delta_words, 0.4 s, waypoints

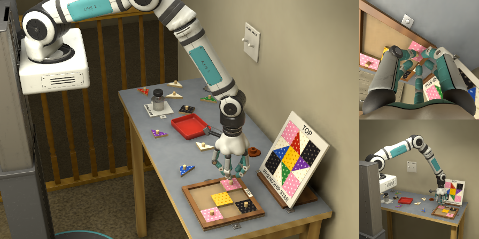R 165 995 1290, 4 100 -1, 100 -4 -5, 30, tips 0 -24 147, 21 -7 147, 13 18 146, -13 18 147, -23 -8 146. Base. Camera 1060, 0 53 85, 100 0 0

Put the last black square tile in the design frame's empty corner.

R left 3 up 37 away 50 tipnear 2 ccw 6 tipright 10 open 4t500498500i503499500m502503501r499502500l497499500 B500500500
